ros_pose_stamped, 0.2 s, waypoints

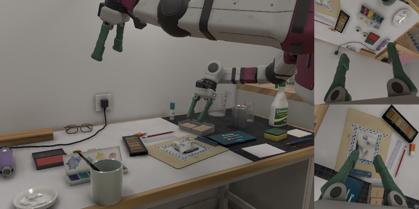R 396 -407 877, 28 41 -87, 82 -57 0, 40. L 603 -48 1141, 33 -21 -92, 9 98 -18, 100. Camera 258 682 1169, 26 -94 -22, -96 -27 2
right_pose: {position: {x: 0.3960, y: -0.4072, z: 0.8768}, orientation: {x: -0.854, y: -0.450, z: -0.230, w: 0.120}}
right_gripper: {position: 0.0398}
left_pose: {position: {x: 0.6028, y: -0.0484, z: 1.1412}, orientation: {x: 0.030, y: 0.979, z: -0.099, w: 0.174}}
left_gripper: {position: 0.1000}

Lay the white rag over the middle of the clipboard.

right_pose: {position: {x: 0.3931, y: -0.4123, z: 0.8978}, orientation: {x: -0.855, y: -0.451, z: -0.227, w: 0.121}}
left_pose: {position: {x: 0.6030, y: -0.0482, z: 1.1411}, orientation: {x: 0.030, y: 0.979, z: -0.099, w: 0.174}}
